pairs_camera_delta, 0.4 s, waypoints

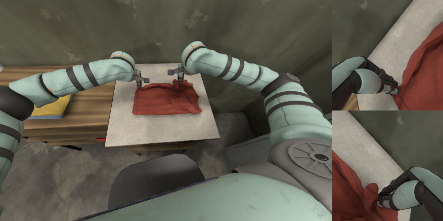R 68 -147 539, -4 53 84, -5 -84 53, 0, tips 13 32 106, 18 43 106, 2 38 105. L -137 -128 558, -4 53 85, -2 85 -53, 0, tips 15 -34 106, 20 -44 106, 7 -41 106. Base. Head -14 52. Camera 485, 4 -47 -88

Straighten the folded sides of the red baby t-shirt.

R: position x=-1 y=+26 z=-9 rotation rx=-1.6 ry=+2.6 rz=+4.9 thumb thumb_x=+2 thumb_y=+26 thumb_z=-12 index index_x=-2 index_y=-16 index_z=-7 middle middle_x=+2 middle_y=-7 middle_z=-4 | L: position x=-2 y=+11 z=-3 rotation rx=-1.6 ry=-0.1 rz=-0.1 thumb thumb_x=+0 thumb_y=-28 thumb_z=-11 index index_x=-4 index_y=+18 index_z=-8 middle middle_x=-2 middle_y=+9 middle_z=-5 | base forward=+0 left=+0 turn_left=+0.0 | head pan=+0.0 tilt=-0.1
